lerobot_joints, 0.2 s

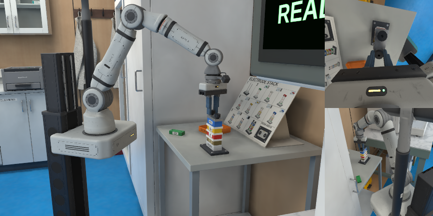R joints -5 24 99 0 58 -133, 585 43 164, -1 -1 -100, -67 -74 1, 23. Torso joints 484. Base. Camera 776 -1106 430, -33 92 -21, 94 34 -2
{"j1.pos": -4.8, "j2.pos": 23.7, "j3.pos": 98.9, "j4.pos": -0.4, "j5.pos": 57.7, "j6.pos": -132.7, "grip.pos": 21, "t1.pos": 483.6, "forward.pos": 0.0, "left.pos": 0.0, "turn_left.pos": 0.0}

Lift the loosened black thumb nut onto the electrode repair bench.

{"j1.pos": -4.8, "j2.pos": 23.7, "j3.pos": 98.9, "j4.pos": -0.3, "j5.pos": 57.7, "j6.pos": -160.3, "grip.pos": 14, "t1.pos": 483.5, "forward.pos": 0.0, "left.pos": 0.0, "turn_left.pos": 0.0}
